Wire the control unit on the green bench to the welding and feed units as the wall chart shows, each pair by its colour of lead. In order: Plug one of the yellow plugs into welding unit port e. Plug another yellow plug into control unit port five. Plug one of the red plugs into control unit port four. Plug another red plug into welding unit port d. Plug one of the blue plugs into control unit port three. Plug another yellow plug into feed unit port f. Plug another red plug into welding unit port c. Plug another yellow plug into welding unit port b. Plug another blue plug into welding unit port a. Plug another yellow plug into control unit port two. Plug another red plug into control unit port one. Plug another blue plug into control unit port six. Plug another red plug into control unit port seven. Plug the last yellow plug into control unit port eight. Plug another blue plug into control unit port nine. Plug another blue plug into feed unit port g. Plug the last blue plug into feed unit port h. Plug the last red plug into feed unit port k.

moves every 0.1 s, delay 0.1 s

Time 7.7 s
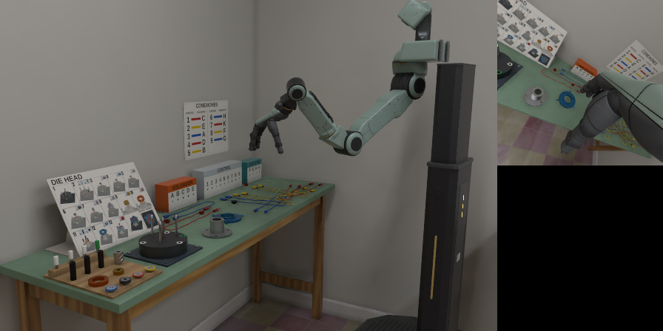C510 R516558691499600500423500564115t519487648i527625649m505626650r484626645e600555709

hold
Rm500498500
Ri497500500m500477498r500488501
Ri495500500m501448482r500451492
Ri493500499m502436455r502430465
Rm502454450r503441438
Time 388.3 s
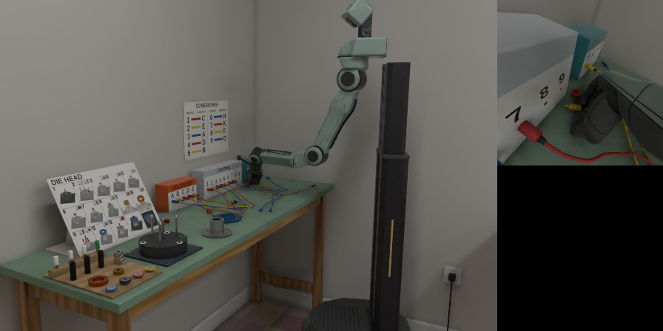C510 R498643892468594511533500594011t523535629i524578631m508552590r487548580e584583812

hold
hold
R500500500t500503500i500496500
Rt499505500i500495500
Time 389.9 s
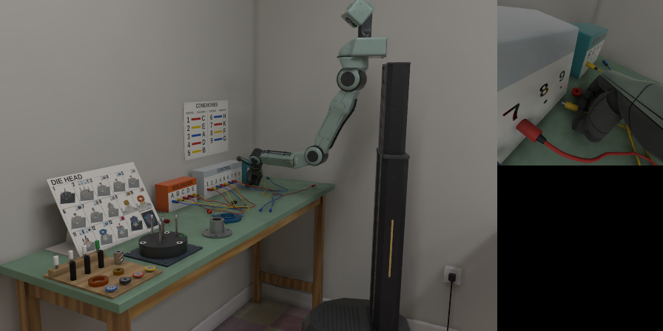C510 R498644892468594511533500594000t522543628i525563629m508552586r487548576e584583812

Rt500503499i500497499m500500496
Rm500500496r500500497
Rt500504499m500500496r500501497
R502499497500501500500m500500496r500501497
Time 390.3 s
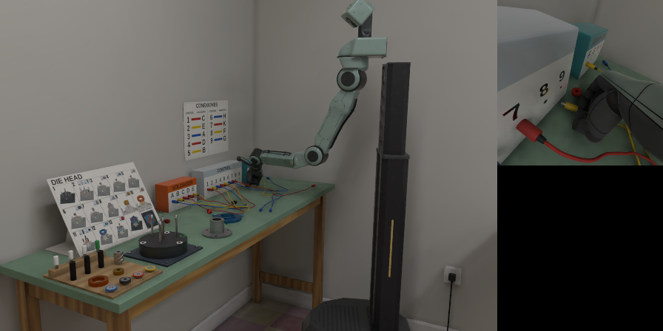C510 R498644892468594511533500594000t522543628i525563630m508552581r487549572e584583812

R507497492500503500500
R510496488500505500500i501496498m500501498r500501498
R512496486500506500500
R511498486500505500500m500501498r500501498
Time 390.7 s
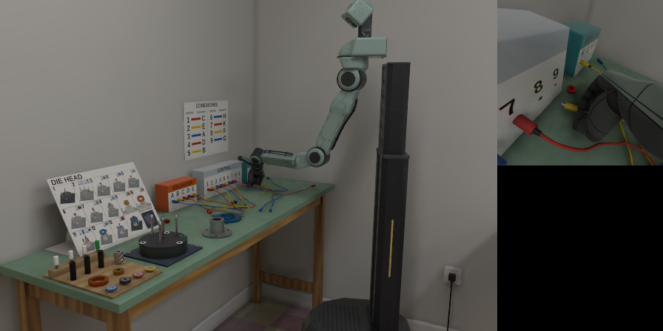C510 R502642887468594514540500592000t522543629i525563630m508553578r487550569e587585809

R511501486500505499500t501505498i501495498m500501498r500501499
R509503487500505499500t501504498i501496498
R506505488500504500500
R504504492t501503498i500498498m500500501
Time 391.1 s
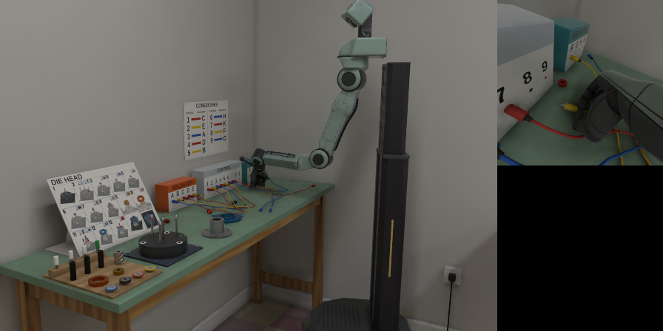C510 R506643881469594516546500589000t522543629i526563631m508554576r487551568e590586805

R501502497500501500500t500499499i499505499m500499506r500499505
Rt500493501i498512500m500499510r500497508
Rt500492502i498514501m500501509r500497509
Rt500492501m500500507r500499506
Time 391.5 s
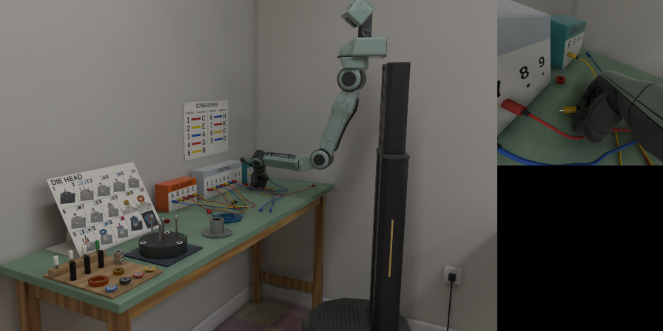C510 R506644881470594516547500588005t522539629i524573630m508553585r487548576e590586805

Rm500500504r500500504
Rt500496500
hold
R500498500
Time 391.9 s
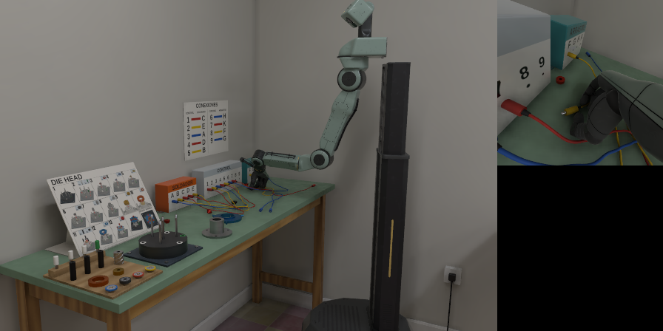C510 R506644881470594516547500588012t522534629i523578631m508553589r487548580e590586805

R500494499
R500492499t500501500
R500492500
R500494500t500502500
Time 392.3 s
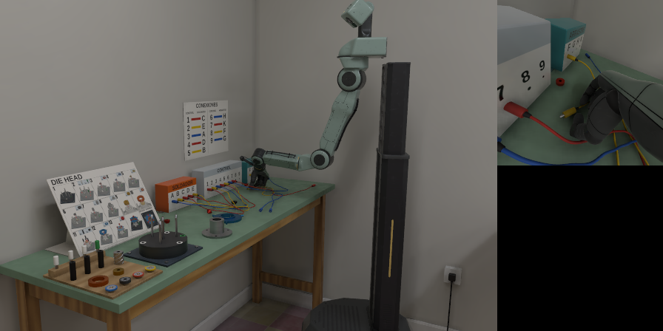C510 R506641880470594516547500588012t522534629i523578631m508553589r487548580e590587805

hold
hold
hold
hold
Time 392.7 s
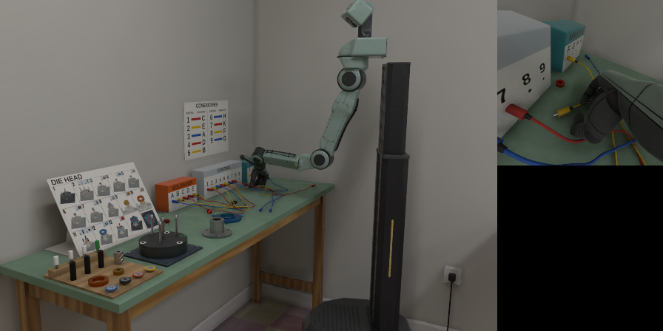C510 R506640880470594516547500588011t522535629i523578631m508553589r487548580e590587805

hold
R500491501500498500500t500499500i500499500
R500483501500495500500t500501500
R500486501500490500500
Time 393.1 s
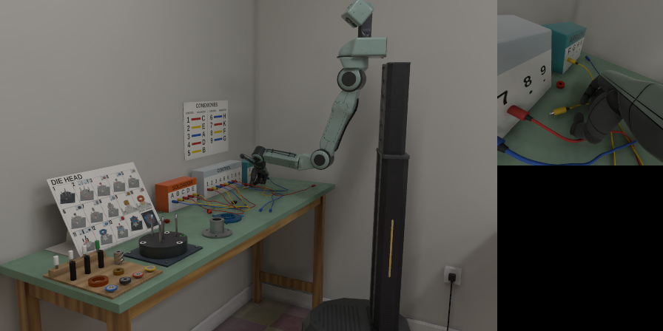C510 R506636881469594515544500590011t522535629i523577631m508553589r487548580e591587805

R501495501500484500500
R501499501500482500500
R500499501500482500500
R500499501500482500500
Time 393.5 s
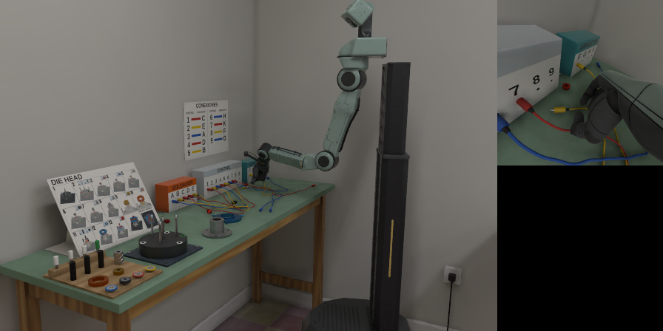C510 R506635881467594507519500598010t522536629i523577631m508553589r487548580e598589804

R500499502500482501500
R501499502500481501500
R501499501500481500500
R500499501500482500500
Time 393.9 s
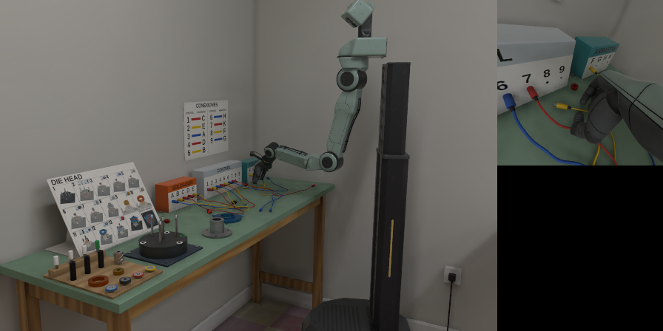C510 R506634881466594497491500600010t522536629i523577631m508553589r487548580e602590803

R499498502500483501500
R498493507500489501500
R497489510500495500500
R498492507500498500500
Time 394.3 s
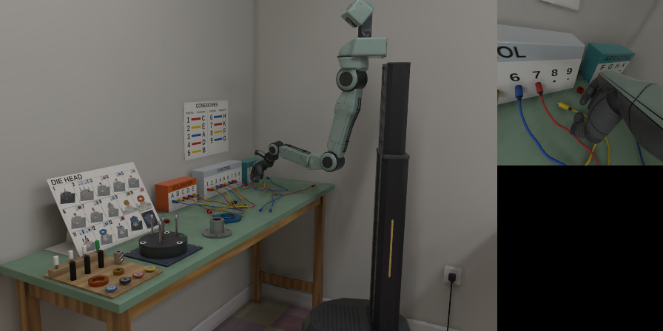C510 R505632883467594491473500596010t522536629i523577631m508553589r487548580e602589806

hold
R500500500
hold
hold
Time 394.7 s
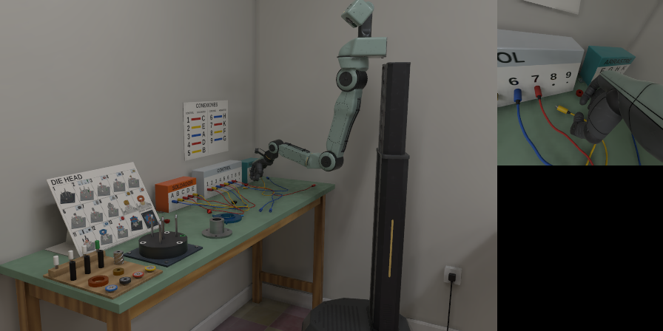C510 R505631884467594491473500596010t522536629i523577631m508553589r487548580e602589806

R492504499500503500500
R484509499500505500500
R481513499500507500500
R483516498500507500500
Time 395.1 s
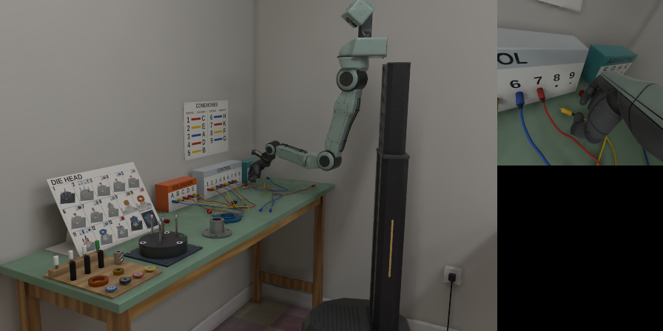C510 R500635884466594493479500598010t522536629i523577631m508553589r487548580e598588807

R487517499500505500500
R492517499500503500500
R496514500
R499511500
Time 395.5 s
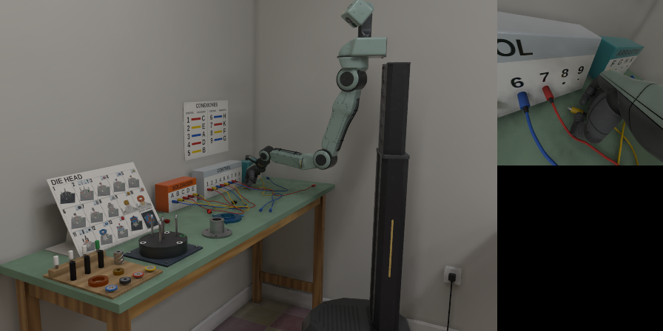C510 R495642883466594494484500599010t522536629i523577631m508553589r487548580e594587808

R501506500
R501502499
hold
R500500500
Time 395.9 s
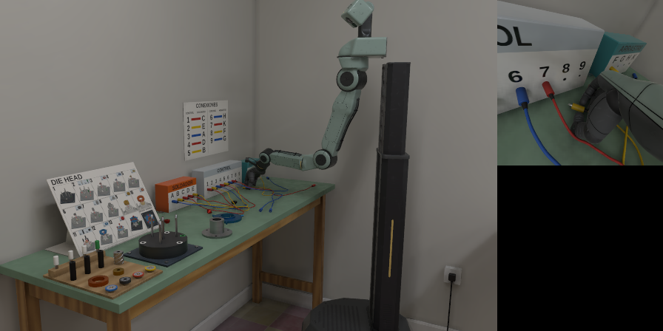C510 R496643883466594494484500599010t522536629i523577631m508553589r487548580e595587808

Ri500498500
Rt500504500i501494500
hold
Ri501494500
Rt500502500i500494500
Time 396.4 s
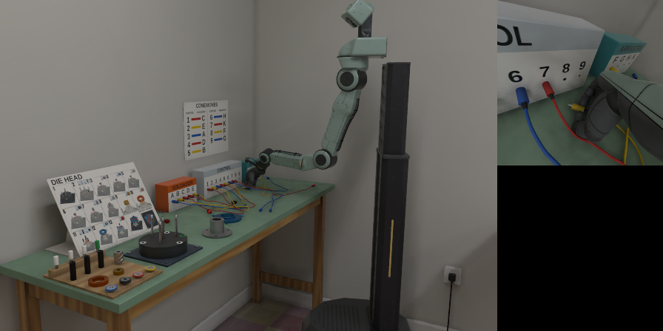C510 R496643883466594494484500599003t522540629i524571631m508553589r487548580e595587808

Ri500494500
Rt500499499i500497499
Rt500505497i501494496m500500498r500500497
Rt501509496i502491495m500500496r500500496
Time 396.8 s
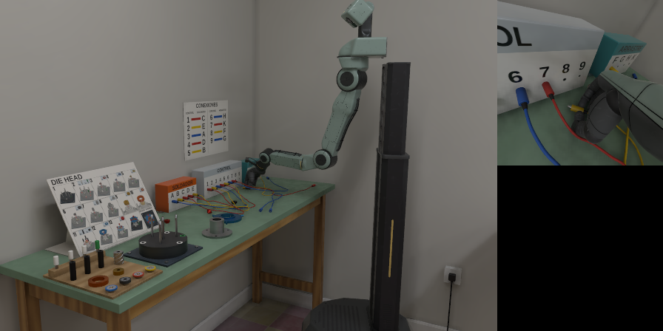C510 R496643883466594494484500599002t522539629i525567631m508553589r487548579e595587808

Rt501510496i502490495
Rm500500496r500500496
Rm500500496
Rm500500496r500500497
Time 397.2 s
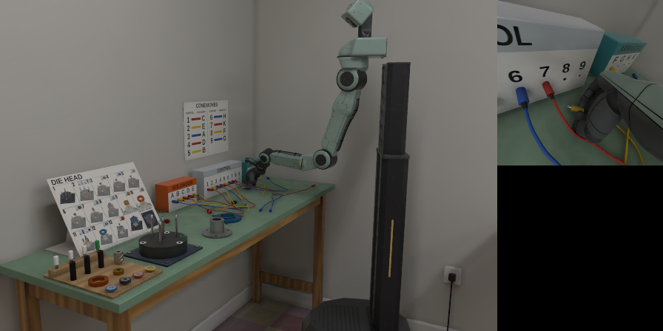C510 R496644883466594494484500599000t522540629i525566630m508553583r487548574e595587808

Rm500500496r500501497
hold
R501499499t501510496m500500496r500501497
R509493495
